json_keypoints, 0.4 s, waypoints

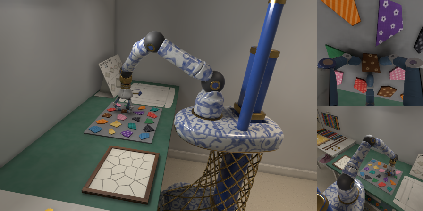R 484 -270 14, 0 2 -100, 40 92 2, 48, tips 0 -32 133, 28 16 133, -28 16 133. Base. Camera 458 964 594, -13 -91 -40, -99 11 9
{"arm": {"points": [484.0, -272.0, 133.9, 470.6, -300.7, 13.3, 497.6, -238.4, 14.6], "thumb": [0.0, -32.2, 132.5], "index": [27.5, 15.9, 132.7], "middle": [-27.6, 15.9, 132.7]}, "base": [0.0, 0.0, 0.000]}

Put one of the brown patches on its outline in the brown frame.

{"arm": {"points": [483.6, -272.2, 127.1, 470.4, -301.1, 6.5, 496.9, -238.5, 7.8], "thumb": [0.0, -32.3, 132.0], "index": [28.0, 16.0, 132.4], "middle": [-28.0, 16.0, 132.4]}, "base": [0.2, 0.1, 0.000]}
